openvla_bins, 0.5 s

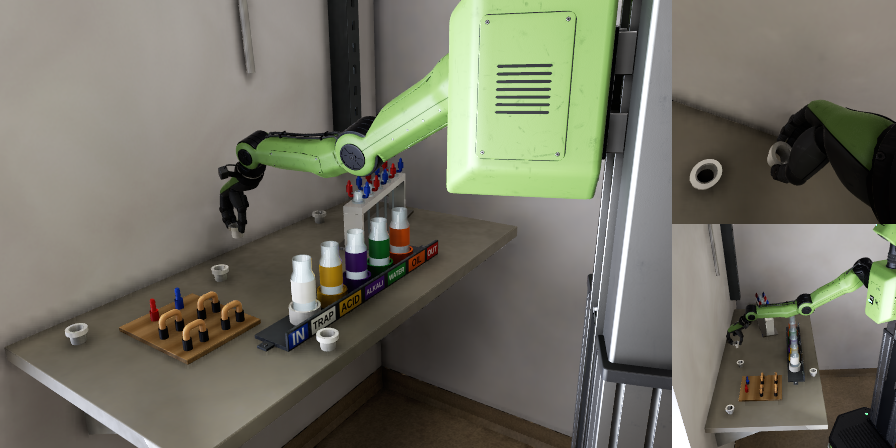R -237 2 1420, 4 94 33, -59 -25 77, 32, tips 15 23 124, 24 70 125, 6 71 125, -10 43 56. Base. Camera 1344, -4 -94 -33

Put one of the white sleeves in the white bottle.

128 126 127 128 128 128 48 128 128 128 128 128 128 128 128 128 128 128 128 128 128 128
